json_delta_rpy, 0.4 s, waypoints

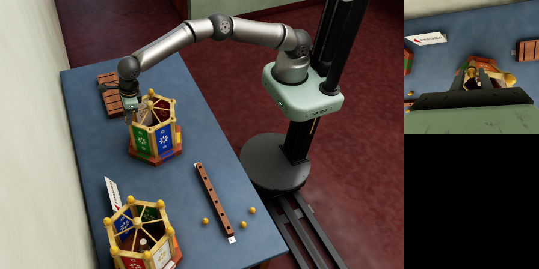R 780 72 220, 17 0 -98, -4 -100 0, 34. Camera 852 1023 1202, -23 -60 -76, -93 36 0

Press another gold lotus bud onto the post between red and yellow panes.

{"arm": {"position": {"x": -11.5, "y": 23.0, "z": 39.2}, "grip": 0.38}}
